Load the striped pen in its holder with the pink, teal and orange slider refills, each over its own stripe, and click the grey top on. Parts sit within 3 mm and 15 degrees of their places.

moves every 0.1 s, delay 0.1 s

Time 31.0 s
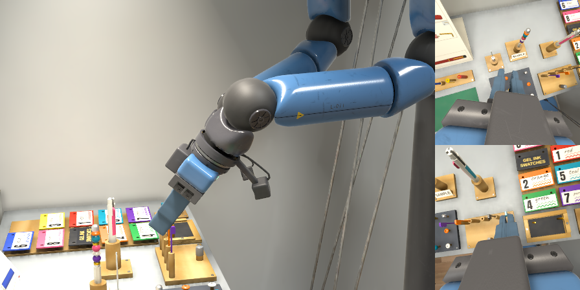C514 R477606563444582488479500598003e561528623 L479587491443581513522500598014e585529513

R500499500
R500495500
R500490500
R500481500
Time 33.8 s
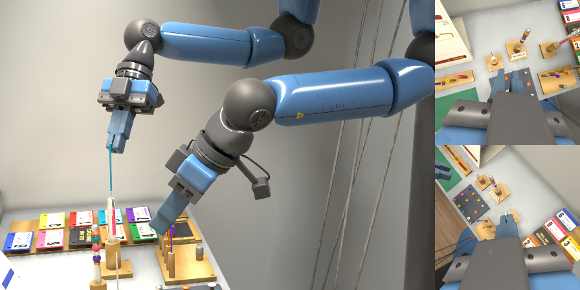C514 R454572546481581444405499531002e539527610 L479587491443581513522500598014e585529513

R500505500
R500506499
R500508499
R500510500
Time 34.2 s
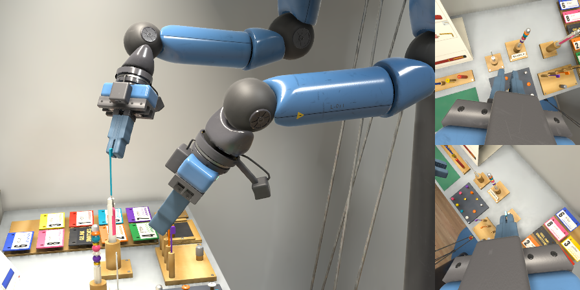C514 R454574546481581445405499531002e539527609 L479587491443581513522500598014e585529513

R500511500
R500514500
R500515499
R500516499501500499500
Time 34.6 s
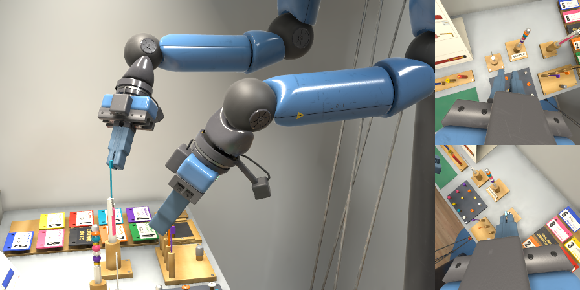C514 R454581545481581445405499531002e538527609 L479587491443581513522500598014e585529513

R500518500
R500518500502500500500
R500517500
R500516500
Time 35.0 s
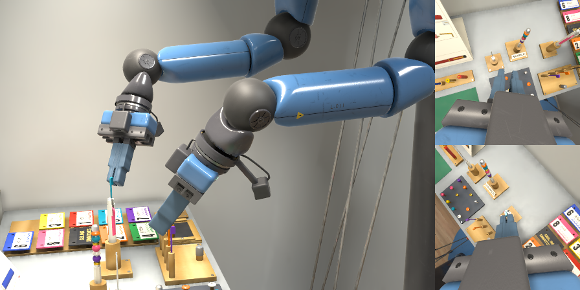C514 R454588545482582446405499531002e537527609 L479587491443581513522500598014e585529513

R500515500
R500513501
R500511501
R500509500
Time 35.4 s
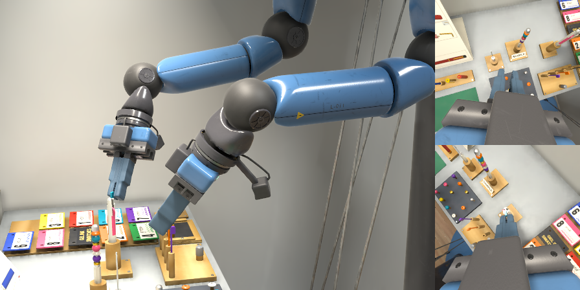C514 R454595545482583447405499531002e535526608 L479587491443581513522500598014e585529513

R500506500
R500503500
hold
hold
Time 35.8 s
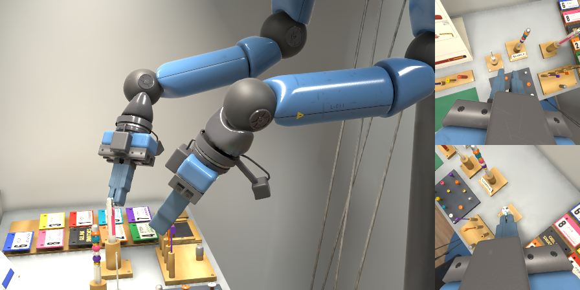C514 R454597545482583447405499531002e535526608 L479587491443581513522500598014e585529513

hold
R501504500500501499500
R501507500500503499500
R501508499500509500500
R502508499500516501500
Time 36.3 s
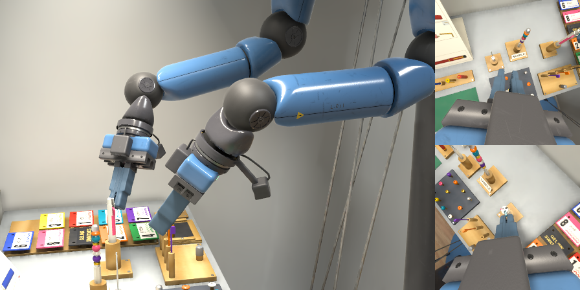C514 R454599545481583447406500533002e534526607 L479587491443581513522500598014e585529513

R504505498501524500500
R505502498501530500500
R505502497500532500500
R504502496500531500500
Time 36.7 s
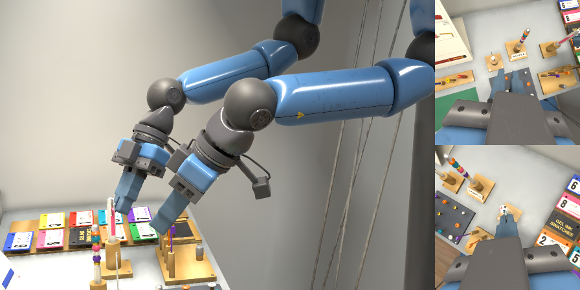C514 R455601544461583459426499567002e541528609 L479587491443581513522500598014e585528513

R503502496500531499500
R502502496500531499500
R502502496500532499500
R502502495500533499500
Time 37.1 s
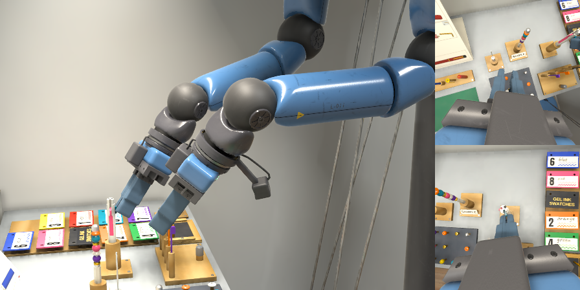C514 R457601542447582480465499594002e543528607 L479587491443581513522500598014e585528513

R501502494501537499500
R500502494501541499500
R499502495500537499500
R498502496500530499500
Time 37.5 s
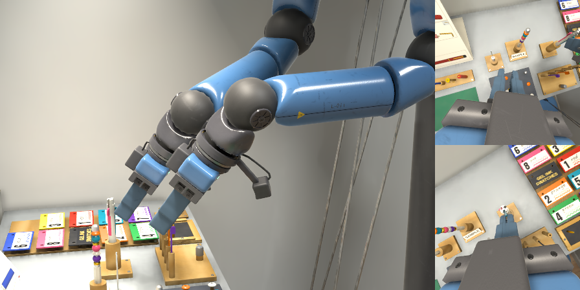C514 R457601540444582512520499598002e536524594 L479587491443581513522500598014e585529513

R499502497500521499500
R499502499499512499512
R500501500499506499500
hold
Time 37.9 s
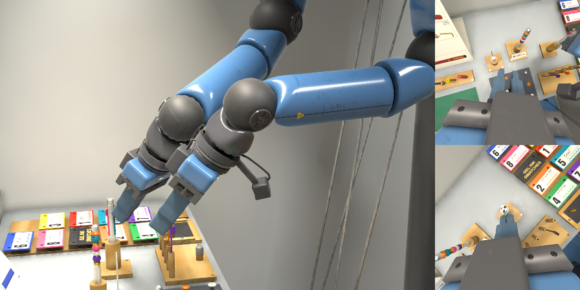C514 R456601538450582527546499589002e528518581 L479587491443581513522500598014e585529513

hold
hold
R502499499
R505498498
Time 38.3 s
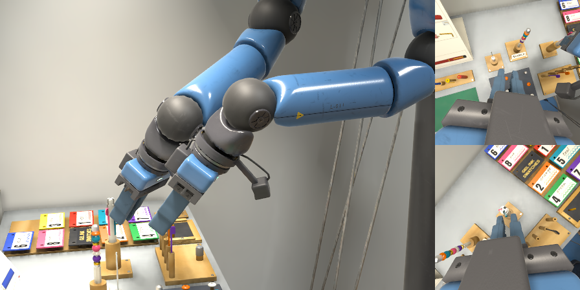C514 R457601539451583527547499588014e528518581 L479587491443581513522500598014e585529513

R508493497500498500500
R512489496500496500500
R517487499500491500500
R521487501500486501500
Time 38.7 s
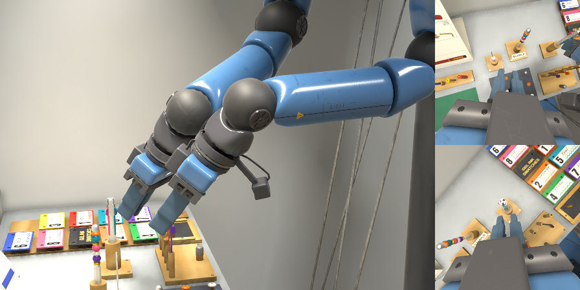C514 R461598537450583524543499590014e531520583 L479587491443581513522500598014e585529513

R526491503500481501500
R530496504500477501500
R532499504500475501500
R531501504500475501500
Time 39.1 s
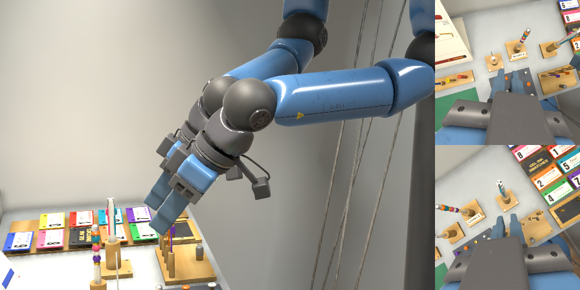C514 R471595538444582510518500598014e543526599 L479587491443581513522500598014e585529513

R526505503500478500500
R521511502500482500500
R513516501500488500500
R507519501500494500500
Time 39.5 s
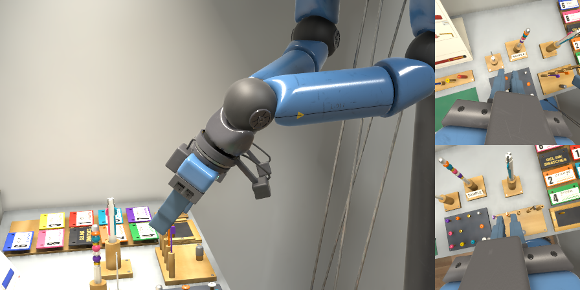C514 R483597539443582491485500599014e552529613 L479587491443581513522500598014e585529513

R503518500500497500500
R501514500
R500508500
hold
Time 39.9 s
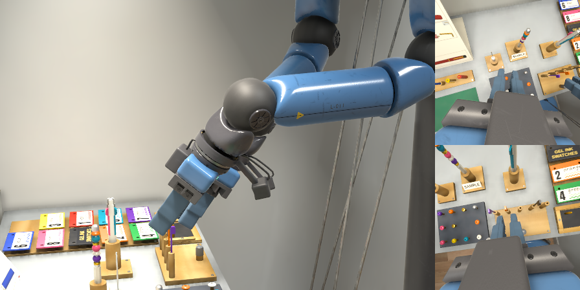C514 R485605539444582488479500598014e552529613 L479587491443581513522500598014e585529513

hold
hold
R499501500
R497502499
R495502499
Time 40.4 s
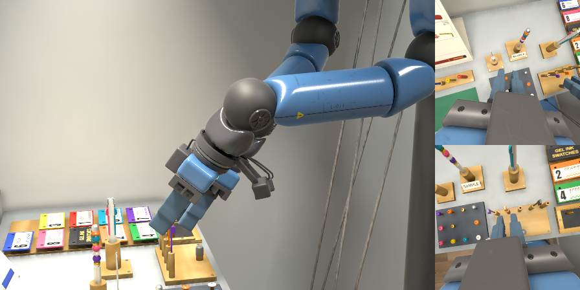C514 R485605540444582488479500598014e552529613 L479587491443581513522500598014e585529513

R494502499
R495502499
R497501499500500500486
hold
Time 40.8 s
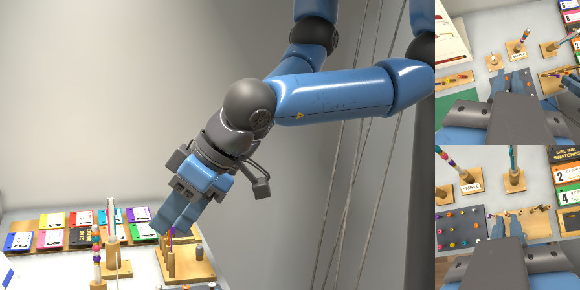C514 R482606539444582488479500598014e551528611 L479587491443581513522500598014e585529513

R500500500
R500500500
hold
hold
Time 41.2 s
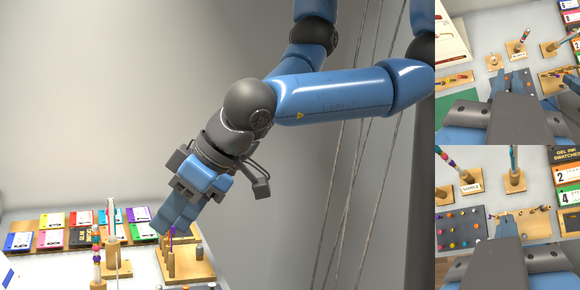C514 R482607539444582488479500598002e551528611 L479587491443581513522500598014e585529513

R500499500
R500495500
R500490500
R500480500
R500471500 L501500501
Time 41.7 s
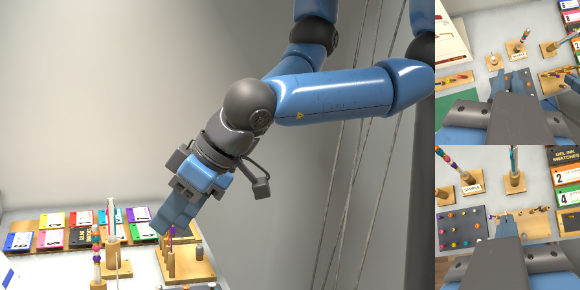C514 R482604539444582488479500598002e551529612 L479587491443581513522500598014e585529513

R500464500 L502500505500501500500
R499459501500499500500 L503499510500503500500
R495457501500493500500 L505499519500506500500
R491458503500486501500 L507500529500508500500
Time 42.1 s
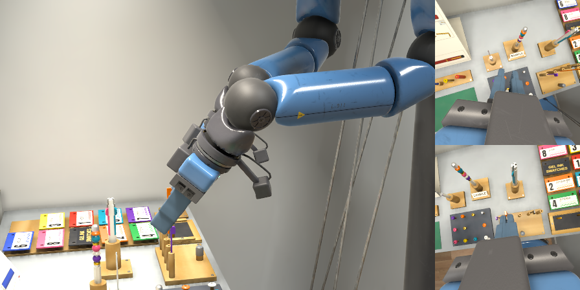C514 R482589539444582487478500598002e553529615 L479587493443581514524500597014e586528514

R485464504500478501500 L509500539500511500500
R481471506500471500500 L511500545501513500500
R478481506499468500500 L510500544501513500500
R477490505499467501500 L510500541500512500500
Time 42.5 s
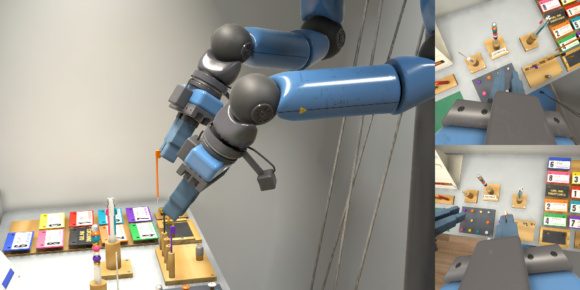C514 R476573541451582471448500586002e556529619 L483587509446581523539500592014e592528514

R476495505500466501500 L509499539500512501500
R475498504500464501500 L509500540501512500500
R474499504499462501500 L510500541501512500500
R474499504499461501500 L509500539501511500500
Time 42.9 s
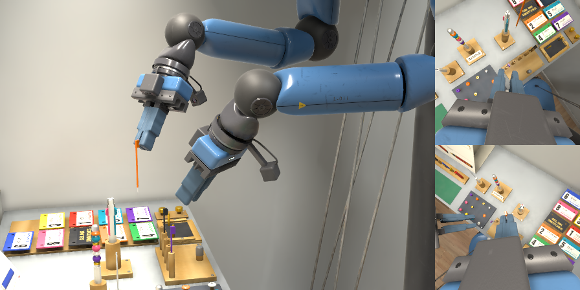C514 R465570543472581449413500549002e550529614 L488587527451581532555500583014e595528512

R474499504499461501500 L508500535500510500500
R477499504500466500500 L505499527500508500500
R483500503500475500500 L503499518501506500500
R490502501500484501500 L502500509
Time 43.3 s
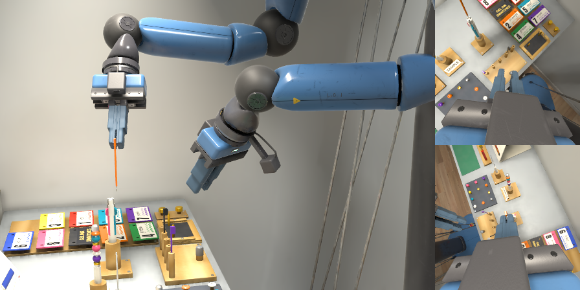C514 R454570545504580441400500495002e528524607 L491587542456581539567500574014e595528510

R496504500500492501500
R500504500
R501503500
hold
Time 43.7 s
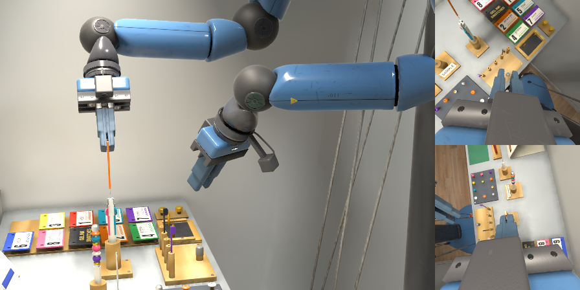C514 R451572545512580442402500479002e520522605 L491587544457581541569500573014e595528510

hold
R499500500
hold
hold
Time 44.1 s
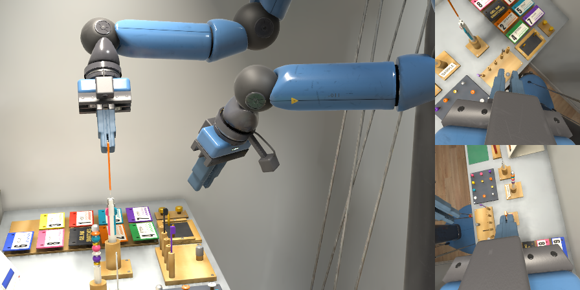C514 R451572545512580442402500479002e520522605 L492587544457581541569500573014e595528510

hold
R501501500501500500500
R501502501502499500500
R501503501502499500500
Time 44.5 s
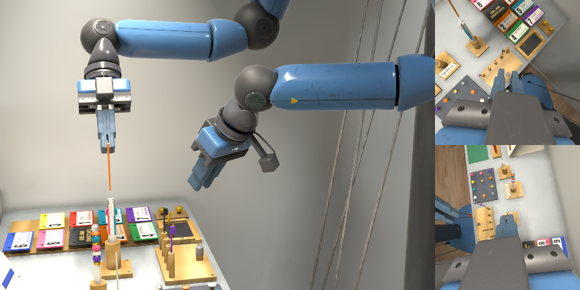C514 R451572545512581443402500479002e520522605 L492587544457581541569500573014e595528510

R500505500
R500507500
R500508500
R500510500
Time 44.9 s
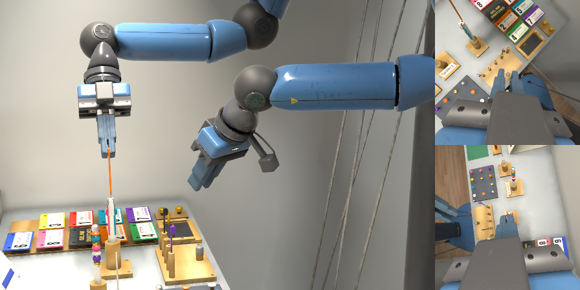C514 R452575546513582444402500478002e520521604 L492587544457581541569500573014e595528510

R500512499
R500514499
R500515500
R500517500501501501500
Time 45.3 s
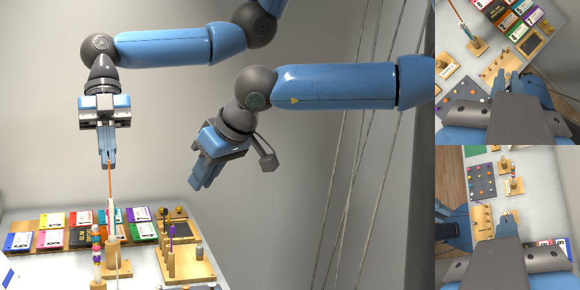C514 R451581545513582444402500478002e519521604 L492587544457581541569500573014e595528510

R500518500
R501518500502500500500
R500517500
R500515500
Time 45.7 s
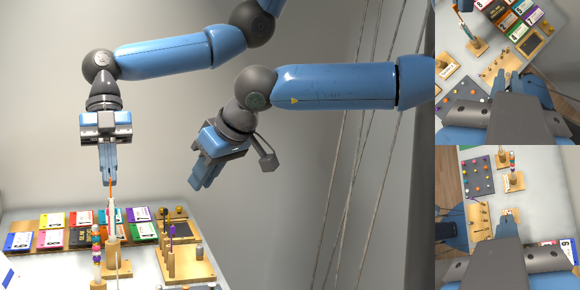C514 R452589545512583445402500479002e518520603 L492587544457581541569500573014e595528510

R500514500
R500513501
R500511501
R500509500
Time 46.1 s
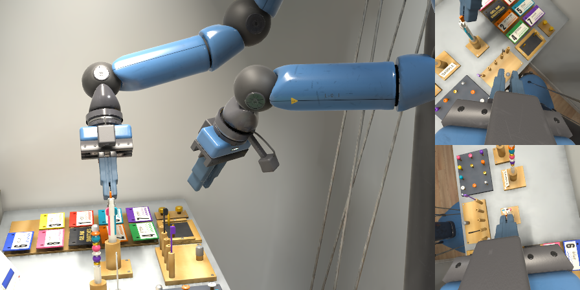C514 R451595545512583445402500479002e516519602 L492587544457581541569500573014e595528510

R500506500
R500503500
hold
hold
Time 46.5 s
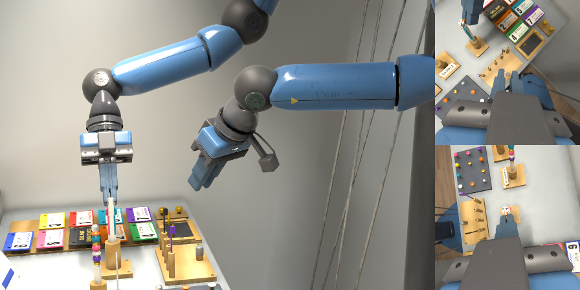C514 R451597545512583445402500479002e514519602 L492587544457581541569500573014e595528510

hold
R501504500
R500508500
R500508500
R500507500500500501512
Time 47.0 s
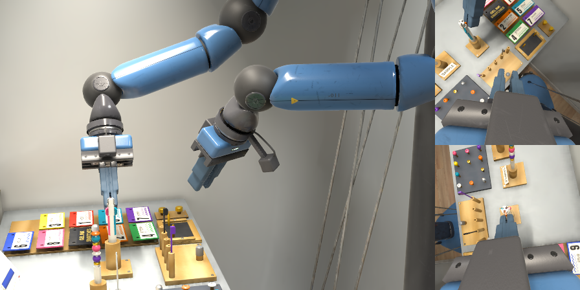C514 R452600545512583445402500479002e513518602 L492587544457581541569500573014e595528510

R500505500
hold
hold
hold
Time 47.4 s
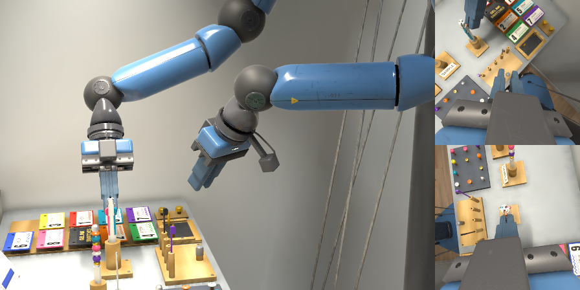C514 R451601545511583445402499479002e513518601 L492587544457581541569500573014e595528510

hold
L501500500
R499499502 L503505501499498500500
R499499506 L505512502499496500515
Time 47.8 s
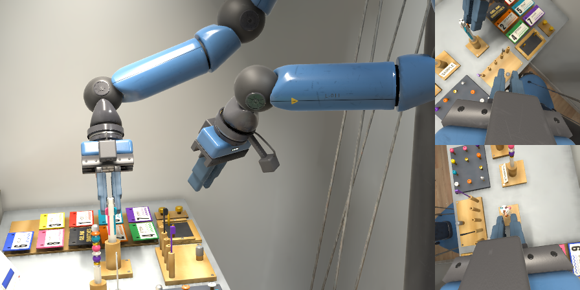C514 R451602545511583445402499479014e513518601 L492588544457581540569500573014e595528510

R499498511500502500500 L508524503500494499500
R500497516500506499500 L509534503500492499500
R502494524500514499500 L508540503499493499500
R504491533500523500500 L506542502499495500500
